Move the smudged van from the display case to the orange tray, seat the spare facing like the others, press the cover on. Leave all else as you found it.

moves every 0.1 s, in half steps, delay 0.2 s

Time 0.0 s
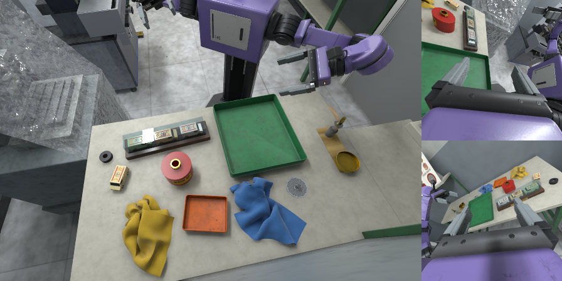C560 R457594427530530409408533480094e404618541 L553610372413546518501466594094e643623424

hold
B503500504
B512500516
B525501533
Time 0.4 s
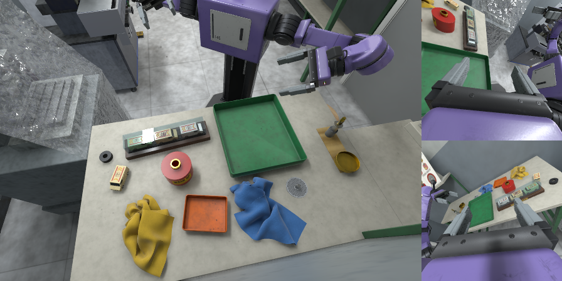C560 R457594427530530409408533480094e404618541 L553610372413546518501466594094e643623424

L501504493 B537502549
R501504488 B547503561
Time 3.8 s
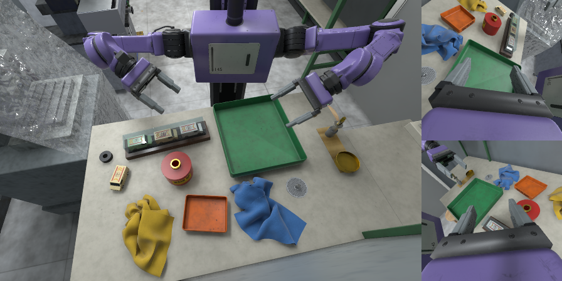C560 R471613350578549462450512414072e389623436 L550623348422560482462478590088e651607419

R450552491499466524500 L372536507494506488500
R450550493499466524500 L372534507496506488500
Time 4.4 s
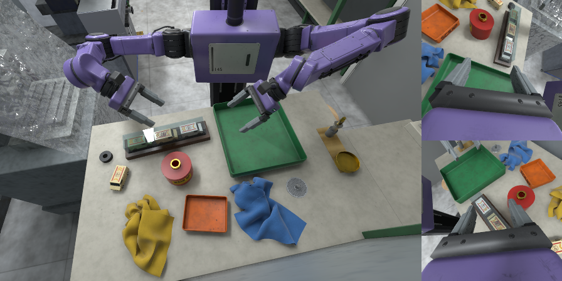C560 R457626349575565484477503403072e390622431 L517632349429568484465486593088e632590401

R448550493497466524500 L372534505494504486500e365456460
R448550491497466524500 L372534505494506486500e359466466
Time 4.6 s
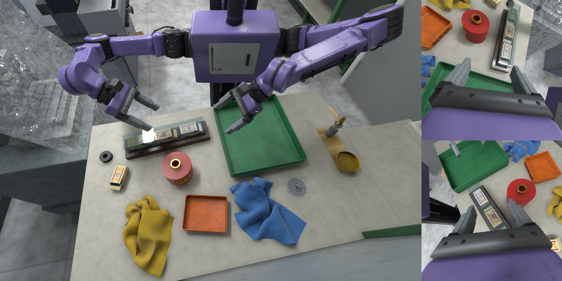C560 R453631348572569491487501401072e390621429 L506635350431570484466488593088e622585395

R446550491499468524500 L370534505494506488500e359480470
R448550491499466524500 L370534505494506488500e359492478
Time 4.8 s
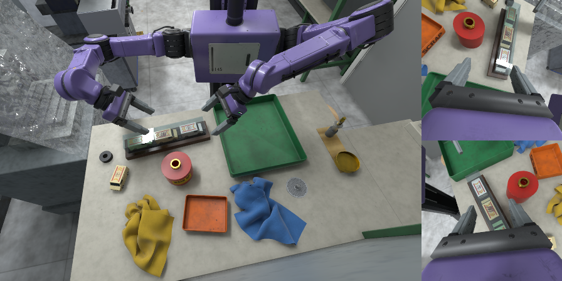C560 R448635347567574498497500400072e391620427 L495638350434573484467491594088e611581391

R448548491499468524500 L372532505494506488500e360502484
R452546493499470522500 L376532507496506488500
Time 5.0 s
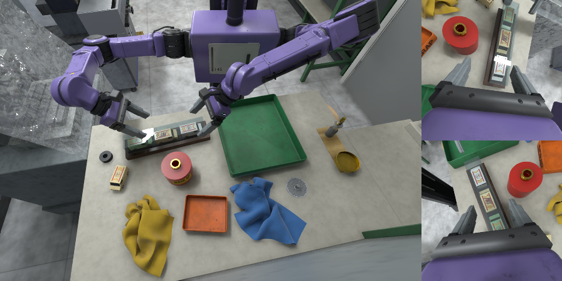C560 R444640347562578503506499400072e392620424 L484641350436576484469494595088e599579388

R460538493498476518500 L390528505496504490500
R470530495498480514500 L408524504496502492500
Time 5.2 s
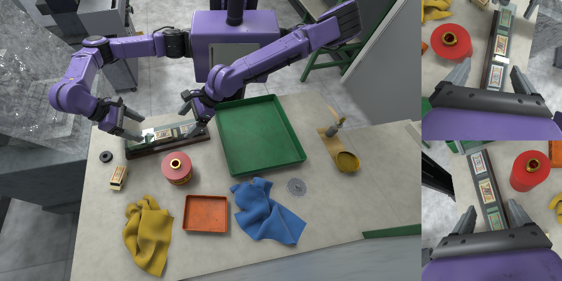C560 R439644346556582509516499401072e392619422 L474644351439578484471496596088e587579387

R482520496 L440518504496502496500
R492514498 L466512503
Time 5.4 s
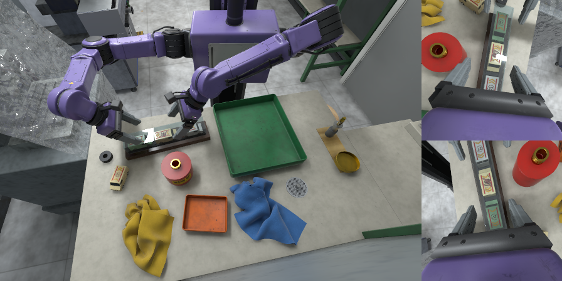C560 R436647345551585512523500403072e393618420 L464647351442580484472498596088e576581385

R498510500 L488508500
L496506500500500500500
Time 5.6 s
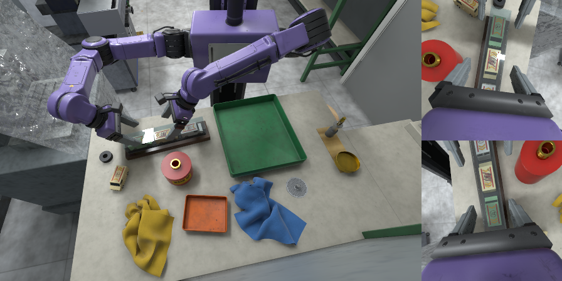C560 R434649345549586514527500404072e394618419 L459649352443581484472500596088e569583386

hold
hold
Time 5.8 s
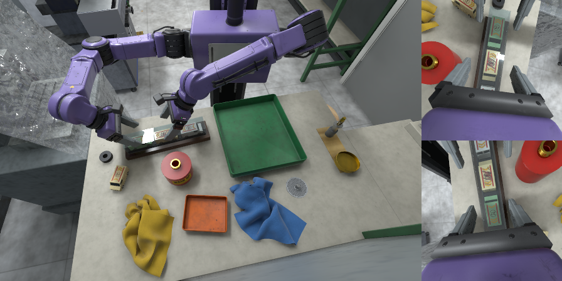C560 R434650345548586514527500404072e394618419 L458649352443580484473500596088e567583385

hold
hold
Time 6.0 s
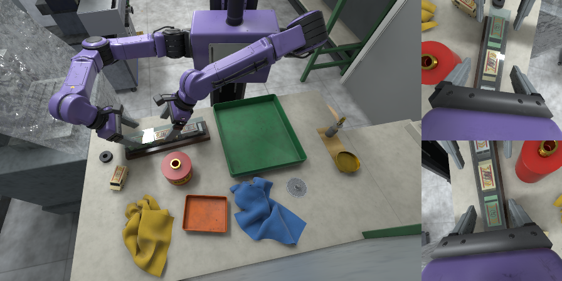C560 R434650345548586514527500404072e394618419 L458650352443581484473500596088e567584385

R504514502 L498508498
R506528504 L494518498
R510550504 L488534498
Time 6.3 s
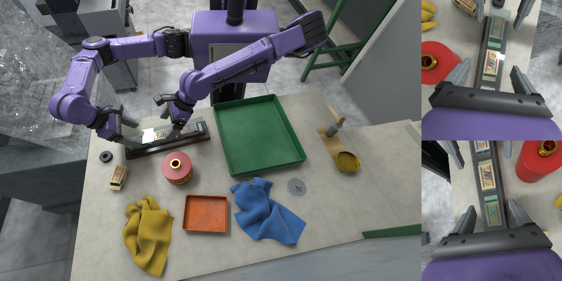C560 R434650345548586514527500404072e394618419 L458650352443581484473500596088e567584385

R512562506 L484544496
R512568506 L482552496
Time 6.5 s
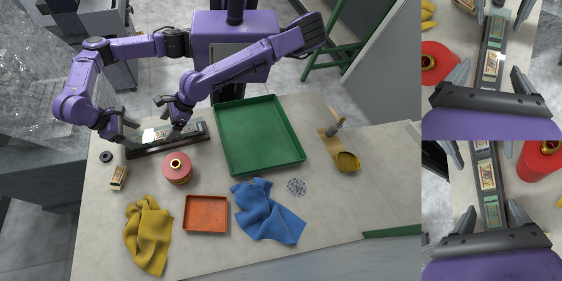C560 R435653345548586514527500404072e393619419 L458652352443580484473500596088e566584385

R510562506 L480554497
R506548504 L484544498
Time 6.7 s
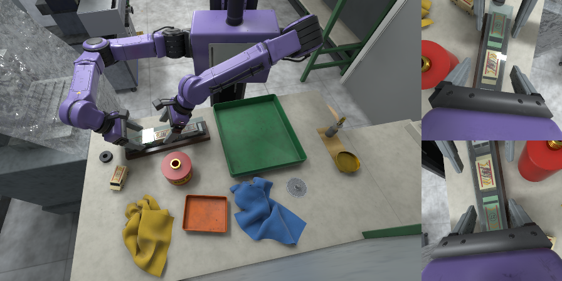C560 R435657345548586514527500404072e393620420 L456654351443581484472499596088e565586384

R504536502 L488532500e480510501
R502524500
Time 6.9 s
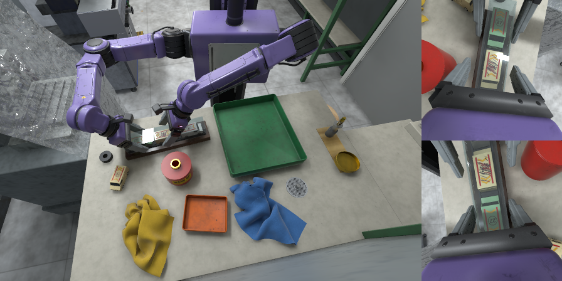C560 R436664346548586514527500404072e393621420 L454660351443581484473499596088e562588383

R502520500 L498508500
R502522500
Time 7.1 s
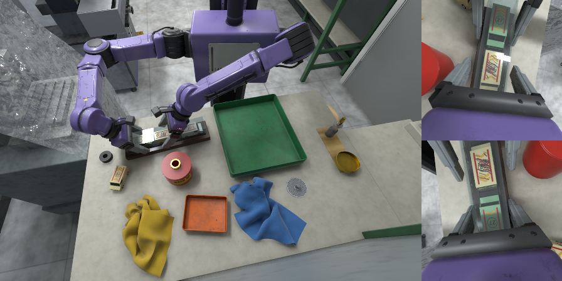C560 R437666346549586513527500404072e392622421 L453663351443581484473499596088e561590383

hold
hold
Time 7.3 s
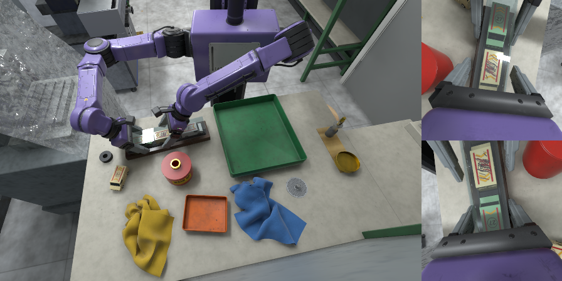C560 R437666346548586513527500404072e392622420 L453663351443580484473500596088e560590383

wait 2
L498500494
L498502494
L498502494
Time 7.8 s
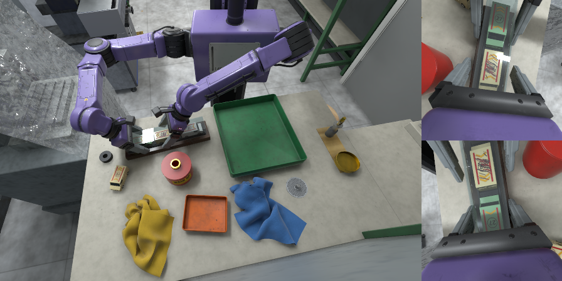C560 R437666346548587513527500404072e392622420 L453663351443580484473500596088e560590383

hold
hold
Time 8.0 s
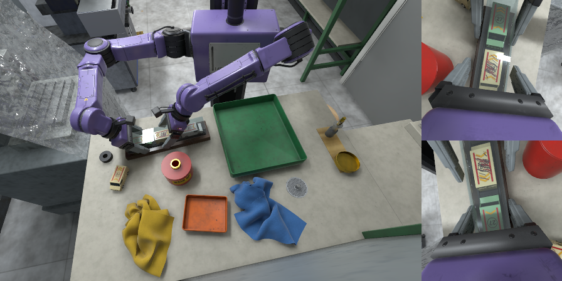C560 R437666346548587513527500404072e392622420 L453663351443580484473500596088e560590383

L498502496500500500460
L498502496500500500460
L498502496500500500460
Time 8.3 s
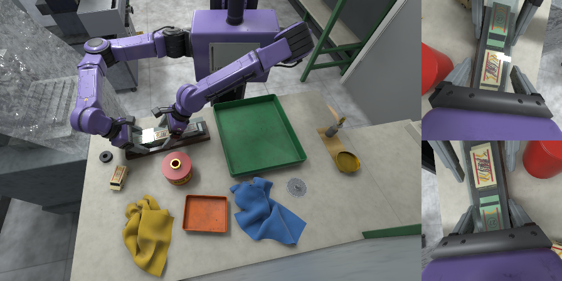C560 R437666346548587513527500404072e392622420 L453663351443580484472500596088e560590383

L498502496500500500490
L498500496500500500490
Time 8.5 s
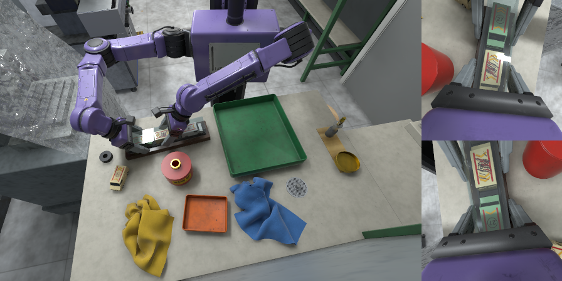C560 R437666346548587513527500404072e392622420 L453663351443580484472500596062e560590383

L498498496500500500490
R502522500500498500500 L498494496
L498490496
L498486496
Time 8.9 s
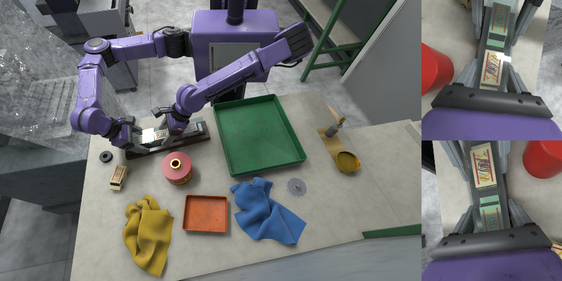C560 R437666346548587513527500404072e392622420 L453663351443580484472500596062e560590383

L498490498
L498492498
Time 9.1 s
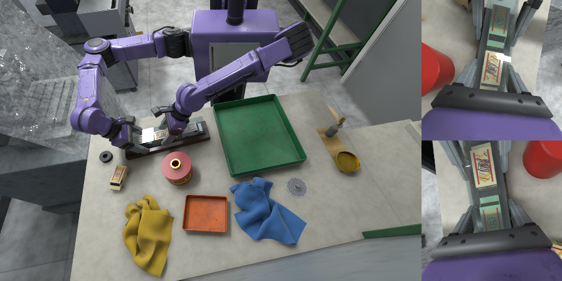C560 R437666346548587513527500404072e392622420 L453662351443580484472500596062e560590383

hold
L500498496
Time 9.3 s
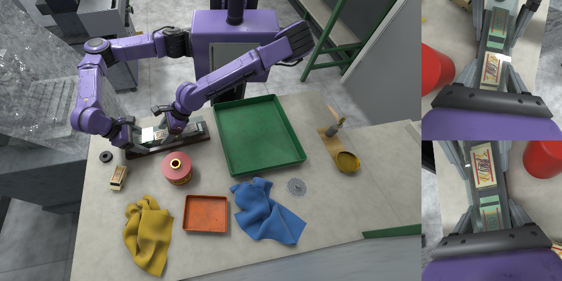C560 R437666346548587514527500404072e393622420 L453661351443580484473500596062e560590383

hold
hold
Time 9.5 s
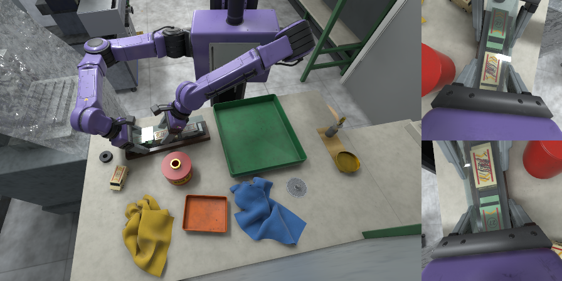C560 R437666346548587514527500404072e393622420 L453660351443580484473500596063e560589384

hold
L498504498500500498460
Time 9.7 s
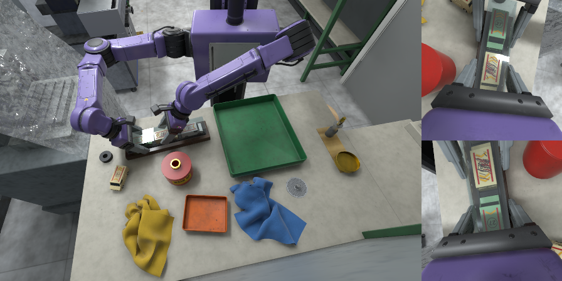C560 R437666346548587514527500404072e393622420 L453660351443580484473500596063e560589384

L498504498500500498490
R502514500 L498500498500500500490
R500502500 L498496496500500500490
R498478500 L498482496
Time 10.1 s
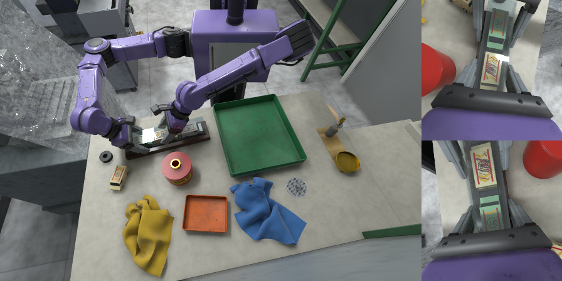C560 R437666346548587514527500404072e393622420 L453660351443580483472500596062e560589384

R496446498 L500460498
R494422498e504486492 L504442500
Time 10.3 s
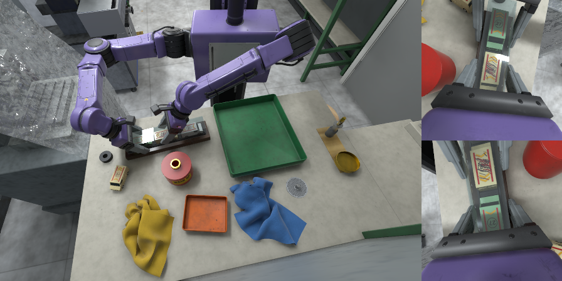C560 R437666346548587514527500404072e392622420 L453660351443580483472500596062e560589384

R496418500e504486494 L514438506
R496438500 L534450511
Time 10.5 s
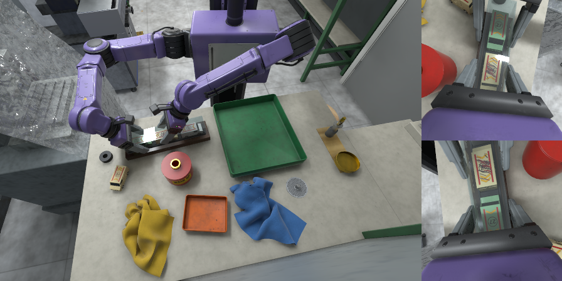C560 R436663346548586514527500404072e393621420 L453658350443580484472500596062e561588384

R498464498 L562468516
R500486498 L589480524e584456512
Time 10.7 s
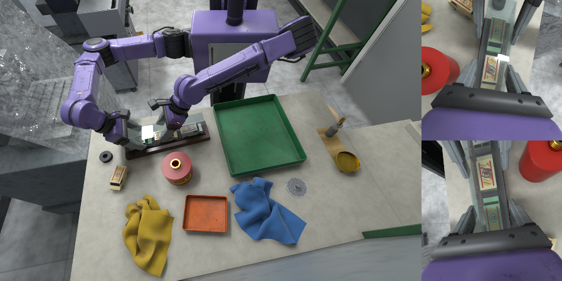C560 R436655346548587514528500404072e393620420 L454652351443580483472500596062e562586385

R502496500 L611486529e603454519
R510498504 L623488535e613458525
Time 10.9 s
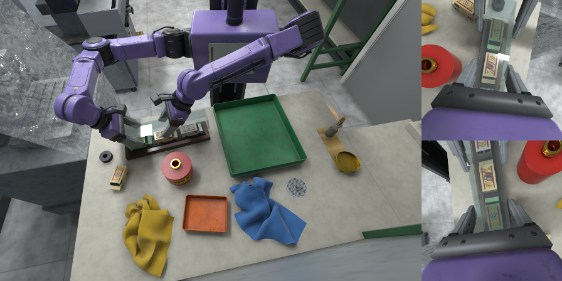C560 R435651346548587514528500404072e393619419 L458649352443580483472500596062e567583386

R520500507 L629488537502502498500e619466529
R542500511500500498500 L629490537e621474535
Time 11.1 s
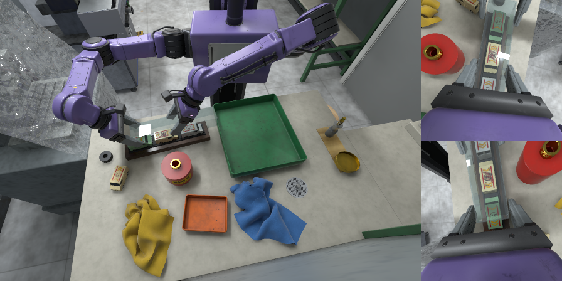C560 R435651346548586514528500404072e393619419 L464648353442580483472500596062e575579387

R564502516502502496500 L629490535
R579502520502502494500 L629490537
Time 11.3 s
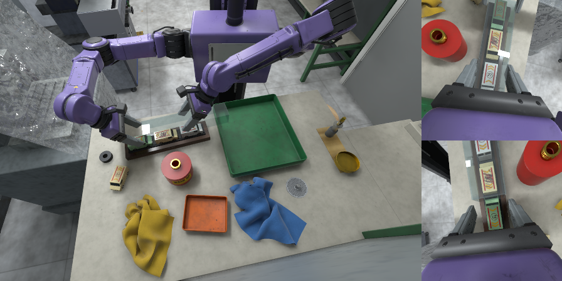C560 R436651346548587514528500404072e393619419 L477647357442580483472501596062e585576390

R579502522 L629488535
R565504518502500496500 L621490535
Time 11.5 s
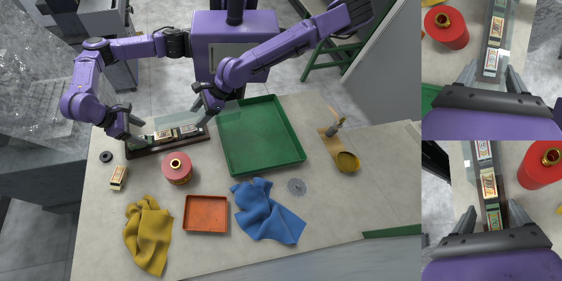C560 R441651347549586514527500404072e393619419 L488646360442580484473500596062e595574393

R542506513 L607492531e603516551
R520508505500500498500 L581494524
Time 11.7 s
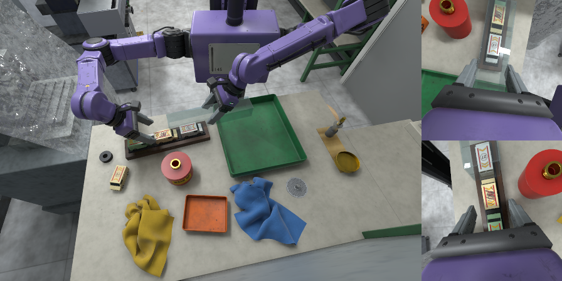C560 R448651349550585514527500404072e393620419 L499644363442580484473500596062e606574397

R506508502 L552496515
L526498507
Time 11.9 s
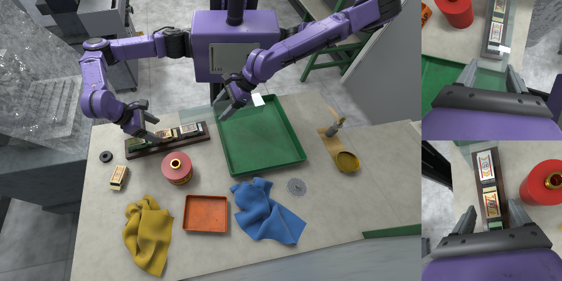C560 R453652350551585515527501404072e393620419 L509644366442580484473500596062e616576401

hold
L504500500
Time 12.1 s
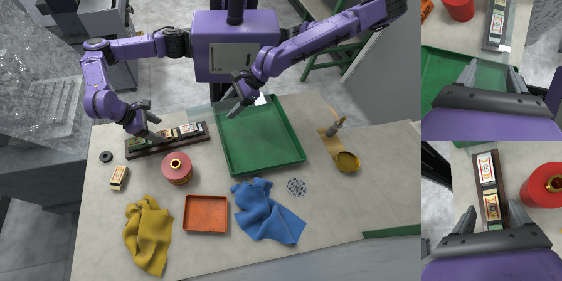C560 R454652351551585514527500404072e393620419 L514643367442580484473500596062e622577404

hold
hold
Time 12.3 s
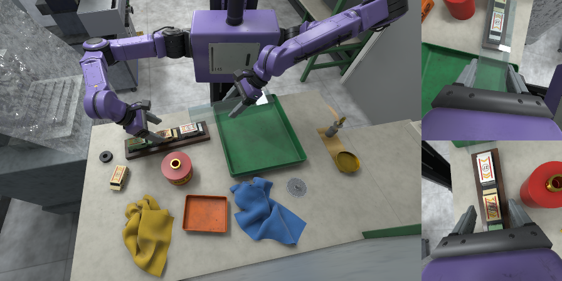C560 R454652351551585514527500404072e393620419 L515643368443580484473500596062e623577405

hold
L500500502
L502500504
hold
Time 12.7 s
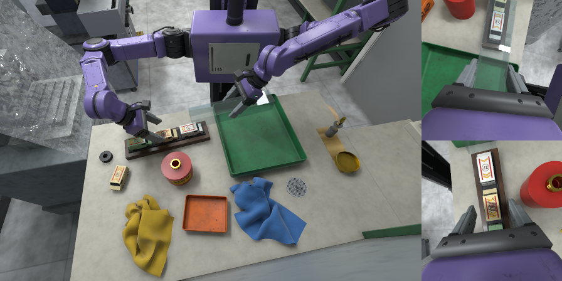C560 R454653351551585514527500404072e393620419 L516643368443581484473500596062e623577405

hold
hold
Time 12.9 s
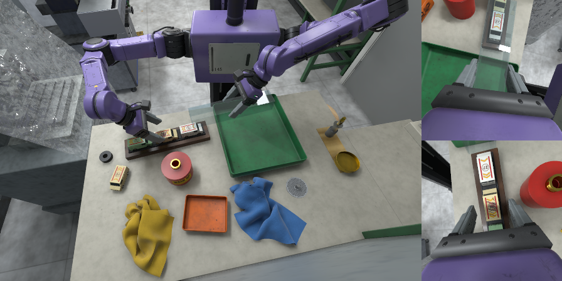C560 R453653350551585514527500404072e393620419 L516643368443581484473500596062e623577405

hold
R502506502
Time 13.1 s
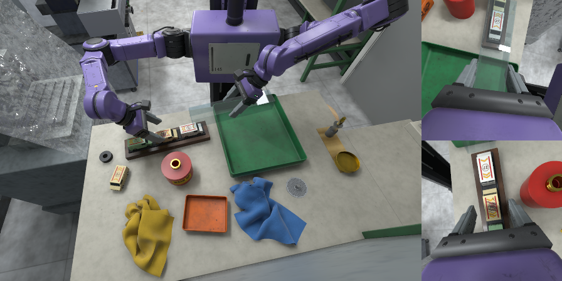C560 R453653351551585514527500404072e393620419 L516643368443581484473500596062e623577405

R506512504
R510522504
R514532504
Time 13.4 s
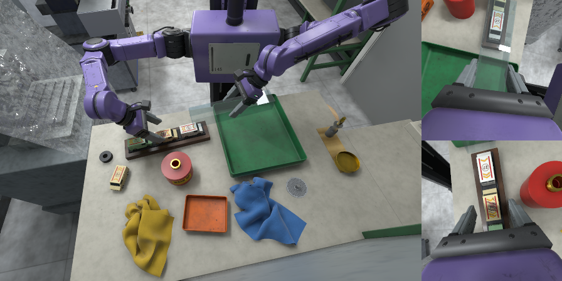C560 R454653351551585514527500404072e393620419 L516643368443581484473500596062e623577405

R516538506
R516538506
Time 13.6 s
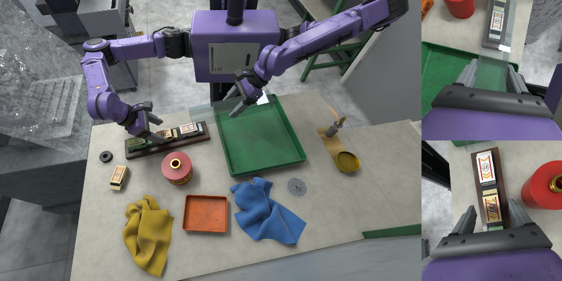C560 R455655351551585514527500404072e393620419 L516643368443581484473500596062e623577405

R514532506
R508522504
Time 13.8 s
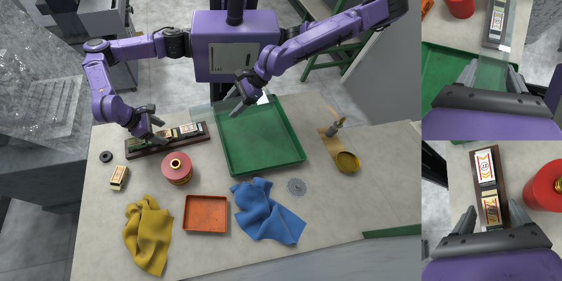C560 R456657351551585514527500404072e393621419 L516643368443581484473500596062e623577405

R506512502
hold
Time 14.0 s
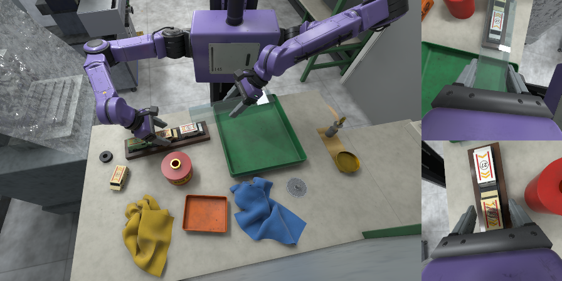C560 R457661352551585515527500404072e393622419 L516643368443581484473500596062e623577405

hold
hold
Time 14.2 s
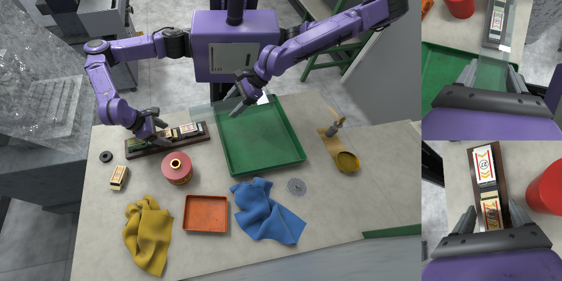C560 R458662352551585515527500404072e393622419 L516643368443581484473500596062e623577405

R500500500500500500460
R500500500500500500460
R500500500500500500460
